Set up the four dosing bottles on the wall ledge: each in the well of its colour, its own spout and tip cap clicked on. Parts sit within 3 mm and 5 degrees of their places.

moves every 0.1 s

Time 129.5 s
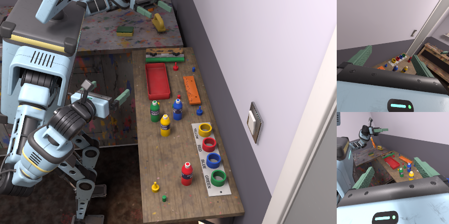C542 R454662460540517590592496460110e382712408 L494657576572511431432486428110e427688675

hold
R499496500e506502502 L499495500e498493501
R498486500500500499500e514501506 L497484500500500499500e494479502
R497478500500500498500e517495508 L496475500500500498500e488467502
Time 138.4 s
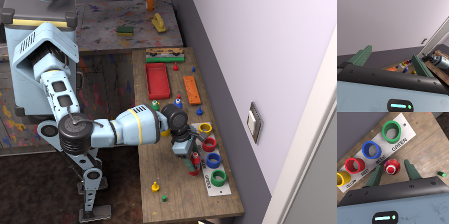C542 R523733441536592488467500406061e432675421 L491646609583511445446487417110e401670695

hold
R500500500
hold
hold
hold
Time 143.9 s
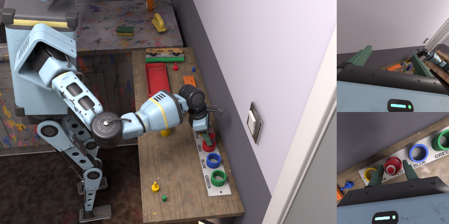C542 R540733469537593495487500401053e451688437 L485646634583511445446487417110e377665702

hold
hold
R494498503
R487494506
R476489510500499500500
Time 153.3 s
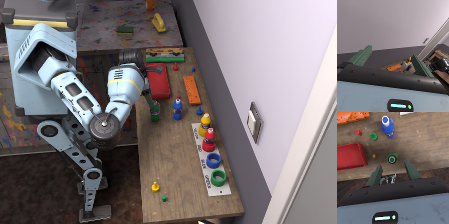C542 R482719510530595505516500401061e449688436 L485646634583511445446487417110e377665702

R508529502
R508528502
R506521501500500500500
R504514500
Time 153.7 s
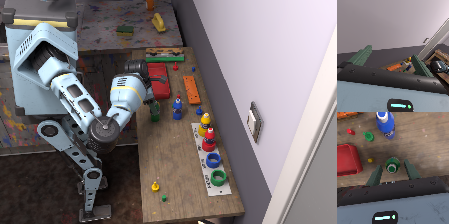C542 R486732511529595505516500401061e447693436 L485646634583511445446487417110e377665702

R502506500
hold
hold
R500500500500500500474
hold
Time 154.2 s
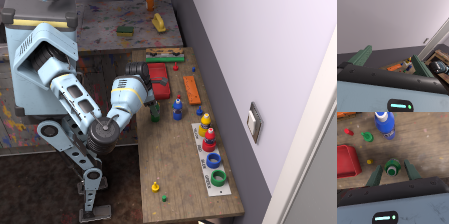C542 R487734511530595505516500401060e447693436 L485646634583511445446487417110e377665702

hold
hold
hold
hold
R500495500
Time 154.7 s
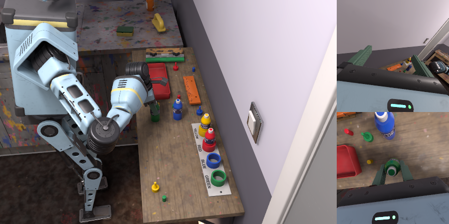C542 R487734511529595504516500401038e447693436 L485646634583511445446487417110e377665702

R500488500
R504477495
R510466486500501500500
R516465475500504500500
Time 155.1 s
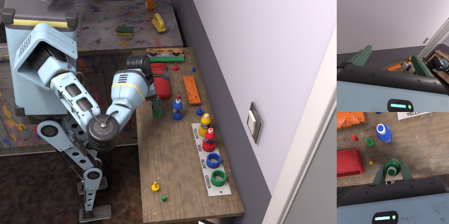C542 R490722507530595504515500401038e448689435 L485646634583511445446487417110e377665702

R523475464500507500500
R527487457500508500500
R528495454500509500500
R529499454500510500500
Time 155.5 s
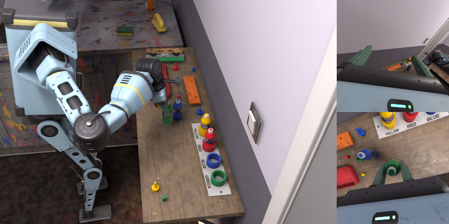C542 R501717488530595501502500400038e441680427 L485646634583511445446487417110e377665702

R529500454500511500500
R528502454499510500500
R529502454499510500500
R529501454500510499500
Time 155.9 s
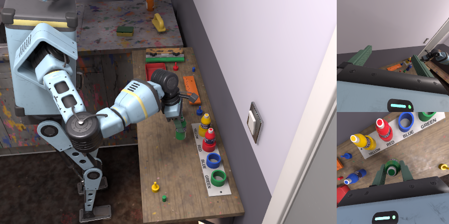C542 R514718468529596496486500401038e437676424 L485646634583511445446487417110e377665702

R529501455500510499500
R528502454499510500500
R529502455499510500500
R529501456500509499500
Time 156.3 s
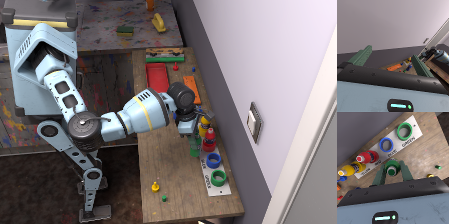C542 R526719448528596492471500404038e439677425 L485646634583511445446487417110e377665702

R528501457500507499500e512501508
R523501464499504500500
R516500475499502500500
R509501487
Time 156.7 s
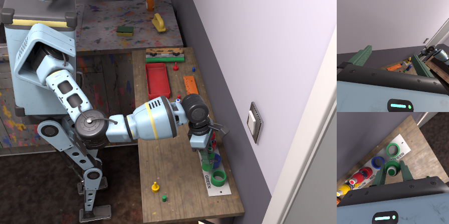C542 R534719434527596490466500406038e443677428 L485646634583511445446486417110e377664702

hold
R501499500
hold
hold
R508500497
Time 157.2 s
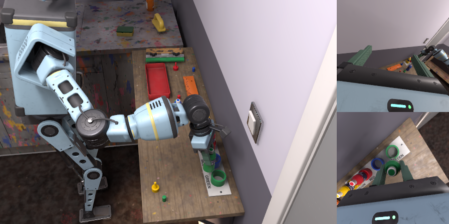C542 R535719433528595490466500406038e444678429 L485646634583511445446487417110e377664702

R516500494
R520502493
R519504493
R513506495
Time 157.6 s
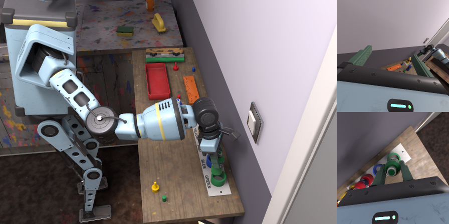C542 R543720430528596490466500406038e451679435 L485646634583511445446487417110e377664702

R506508497
R501509499
R500509500
R500507500
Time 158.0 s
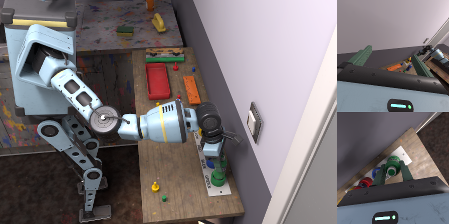C542 R544724429528595490466500406038e452680436 L485646634583511445446487417110e377664702

R500507500
R500510500
R500513500
R499513500
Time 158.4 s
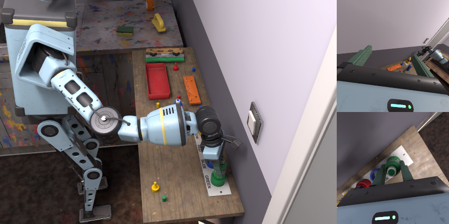C542 R544728429528595490466500406038e452682436 L485646634583511445446487417110e377664702

R499511501
R500508501
R500505500
hold
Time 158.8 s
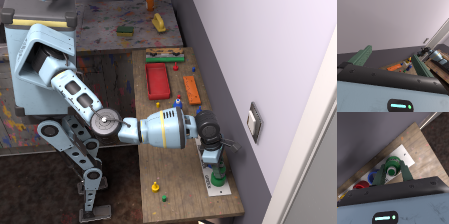C542 R544732429528595490466500406038e452683437 L485646634583511445446487417110e377664702

hold
R500500500500500500515
hold
hold
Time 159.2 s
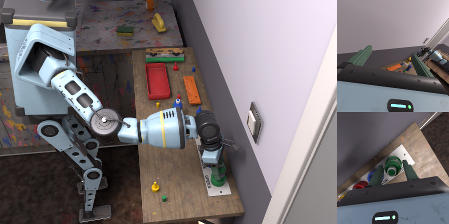C542 R544732429528595490466500406053e452683436 L485646634583511445446487417110e377664702

R500500500
R496499502
R489498504
R480496510
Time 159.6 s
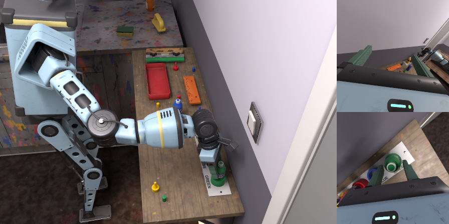C542 R542732430528595490466500406053e450683435 L485646634583511445446486417110e377664702

R470493520500499500500
R466490531500497500508
R467488539500494499500
R472488544501491499500
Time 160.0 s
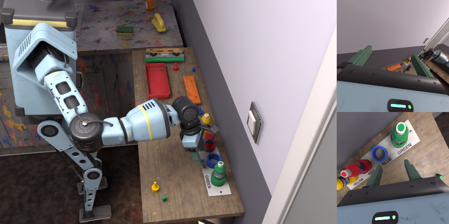C542 R527727445530595491472500404061e439679426 L485646634583511445446487417110e377664702

R477488546501490499500
R480488548501490499500
R481488549500490499500
R482488550500490499500
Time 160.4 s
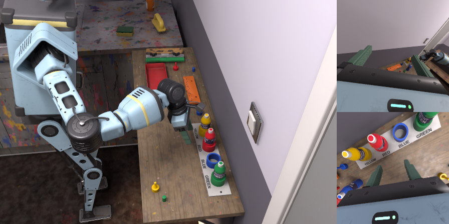C542 R518722466533594496487500401061e437677424 L485646634583511445446487417110e377664702

R483488549500490499500
R483487549501490499500
R482487549501490499500
R482488549500490499500
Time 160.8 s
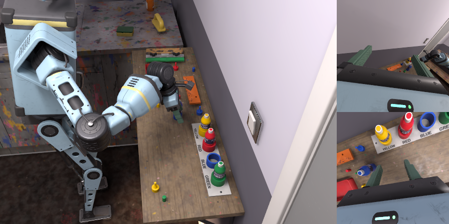C542 R511716488535594501502500400061e442681429 L485646634583511445446487417110e377664702

R483489549500490499500
R484492549500491499500
R485497548500493499500
R490502539500496499500
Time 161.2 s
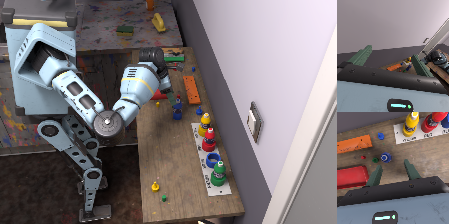C542 R504714509536593505514500401061e452687439 L485646634583511445446487417110e377664702

R497508523500498500500e512507515
R501510510
hold
hold
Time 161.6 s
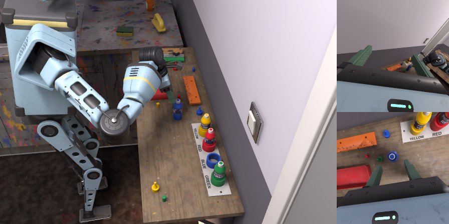C542 R504717513536593505515500401061e455690443 L485646634583511445446487417110e377665702

hold
hold
R502504500
R505510500
R508518500
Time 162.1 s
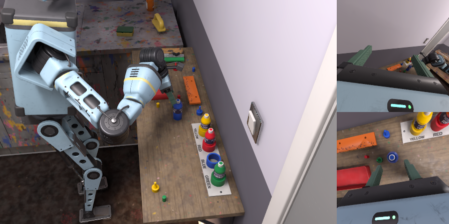C542 R505719513536593505515500401061e455690443 L485646634583511445446487417110e377665702

R510525501
R510528502
R510527502
R508520501
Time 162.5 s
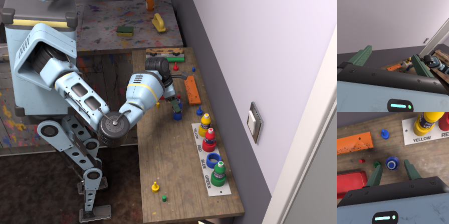C542 R510730513536593505515500401061e454695444 L485646634583511445446487417110e377665702

R505513501
R502506500
hold
hold
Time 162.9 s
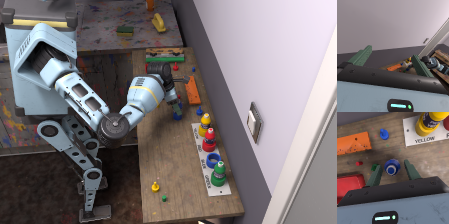C542 R511733514536593505515500401061e454696445 L485646634583511445446487417110e377665702

R500500500500500500474
hold
hold
hold
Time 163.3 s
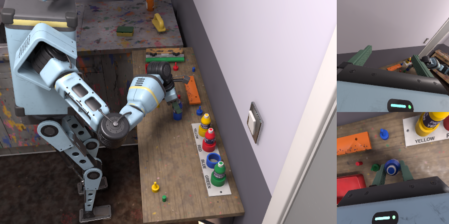C542 R511734514536593505515500401038e454696445 L485646634583511445446487417110e377665702

R500498500
R500492500
R501483498
R504473489500502500500
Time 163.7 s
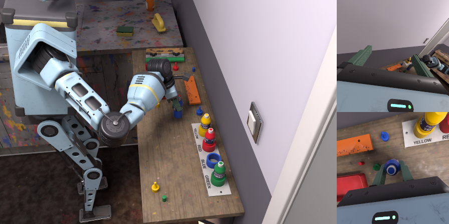C542 R511729513536593505514500401037e454695445 L485646634583511445446487417110e377665702

R506467477500504500500
R510473464500506500500
R512484454500509500500
R513492450500510500500
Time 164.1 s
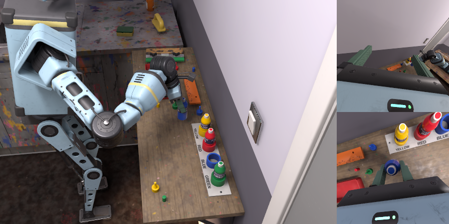C542 R515719496537593501504500400037e451687437 L485646634583511445446487417110e377665702

R514496448500510500500
R514498449500510500500
R514499449500511500500
R514499449500511500500
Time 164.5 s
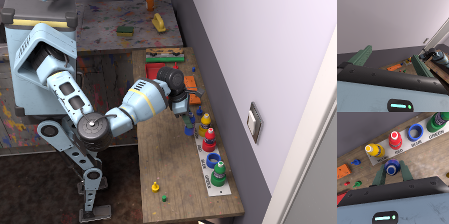C542 R521718476536593497490500401037e443681429 L485646634583511445446487417110e377665702

R516500450499510500500
R519501453499509500500
R520503458500507500500
R519502472500504499500
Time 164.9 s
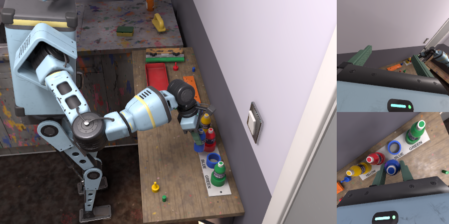C542 R528718456535593492477500403037e441679427 L485646634583511445446487417110e377665702

R515502486
R509501496
hold
hold
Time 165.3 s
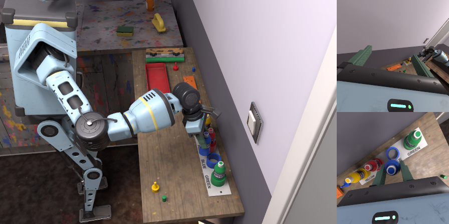C542 R533719452536593491475500403037e443680428 L485646634583511445446487417110e377665702

hold
R508500498
R516500496
R520502495
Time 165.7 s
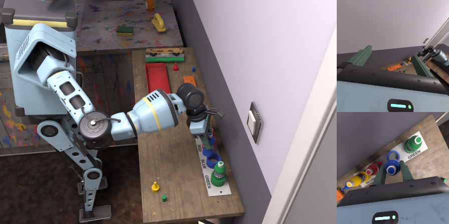C542 R537719451536593491475500403037e445681430 L485646634583511445446487417110e377665702

R519504496
R513507497
R506509498
R502508499
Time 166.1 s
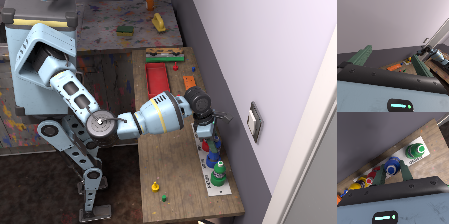C542 R542723449536593491475500403037e449683434 L485646634583511445446487417110e377665702

R501508500
R500508500
R500508500
R500509500
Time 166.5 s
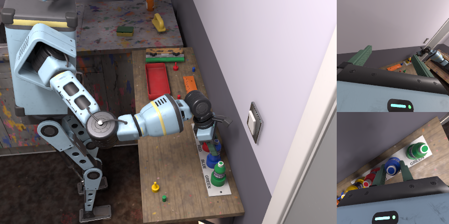C542 R542726449536593491475500403037e449684434 L485646634583511445446487417110e377665702

R499512501
R499513500
R500512500
R500508500
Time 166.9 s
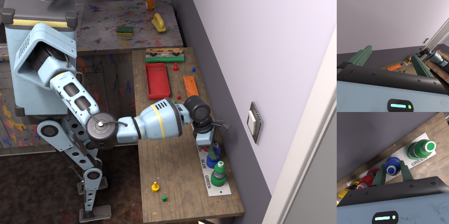C542 R542731449536593491475500403037e448686434 L485646634583511445446487417110e377665702

R500504501
R500501500
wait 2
R500501500500500501515
hold
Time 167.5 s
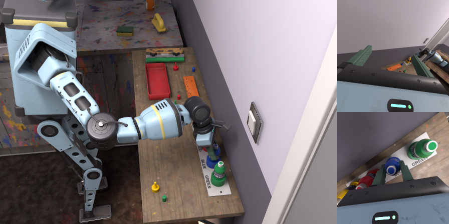C542 R542732449535593491475500403037e448686435 L485646634583511445446487417110e377665702

R500501500500500500500
hold
R496497501
R489494503
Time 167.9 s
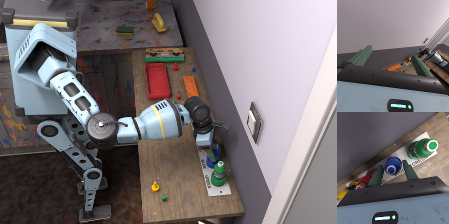C542 R541732450535593491475500403052e448686434 L485646634583511445446487417110e377665702

R478489508
R466483515
R462481526500499500477
R466484537500497500500
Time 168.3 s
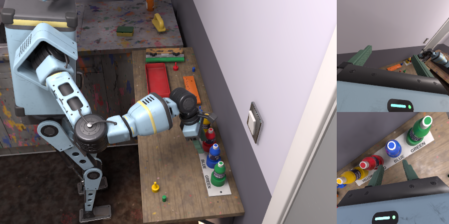C542 R531726455536593491476500403052e441681427 L485646634583511445446487417110e377665702

R473489546501494500500
R482494551501491500500e509504507
R488497555500490501500e517510514
R492498557500489500500
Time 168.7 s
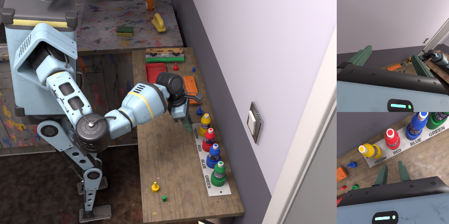C542 R520722478537593495488500401029e443683430 L485646634583511445446487417110e377665702

R493499557500488500500
R493500556500488500500
R493501556501488500500
R493501556501488500500
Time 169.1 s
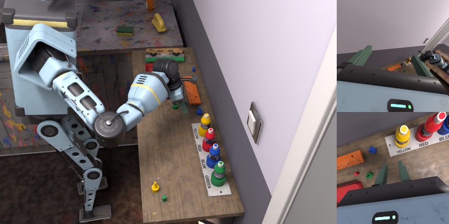C542 R517722503537593502505500400029e453690441 L485646634583511445446487417110e377665702

R493501556500489499500
R493501556500489499500
R493501556500489500500
R493501556500488500500
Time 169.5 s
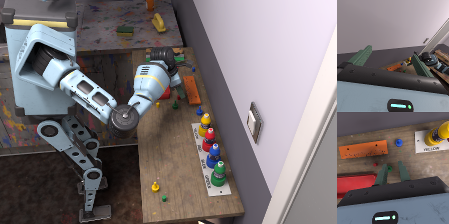C542 R515723524537592508520500402029e463695456 L485646634583511445446487417110e377665702

R492501556501488500500
R492501556501489500500
R492501556500489499500
R493501555500488499500
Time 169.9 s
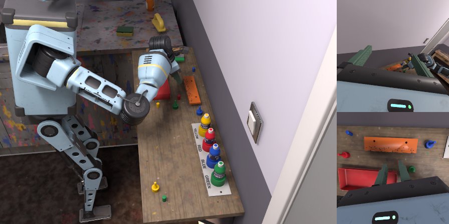C542 R512723549535593514537500407029e470698475 L485646634583511445446487417110e377665702

R493501556501488499500
R492501556501489500500
R492502555500489500500
R493502555500489499500
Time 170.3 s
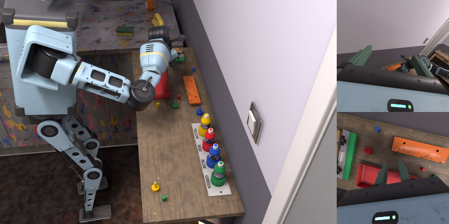C542 R508724576532592521554500416029e473697494 L485646634583511445446487417110e377665702

R494505554501492499500
R496508552501495500500
R498512542
R501514526500499499500
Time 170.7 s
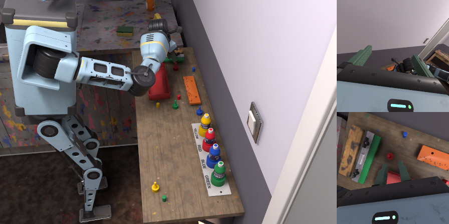C542 R507728598530592524561500421029e472695513 L485646634583511445446487417110e377665702

R503511511
hold
hold
hold
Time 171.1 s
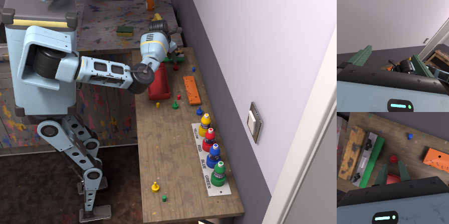C542 R507730601531592524562500421029e471696515 L485646634583511445446487417110e377665702

R500501500
hold
hold
hold
hold
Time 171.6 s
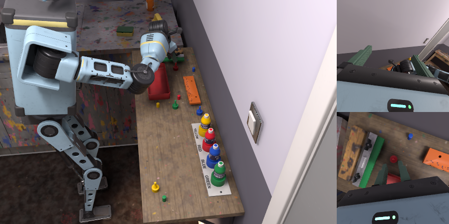C542 R507731601531592524562500421029e471696515 L485646634583511445446487417110e377665702

R502504501
R505509502
R507515504
R508519505
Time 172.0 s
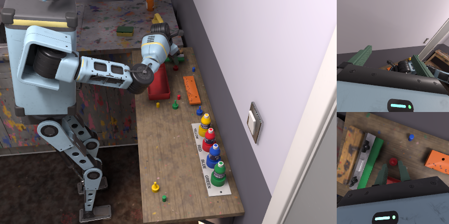C542 R510735602531592524562500421029e471696516 L485646634583511445446487417110e377665702

R506517504
R504511503
hold
hold
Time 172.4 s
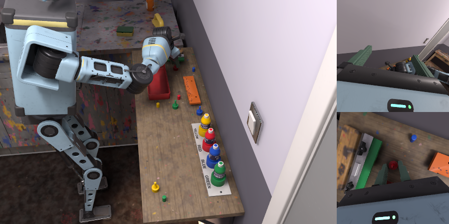C542 R511740603531592524562500421029e470698518 L485646634583511445446487417110e377665702

R500500500
R500501500500500500471
hold
R500500500
hold
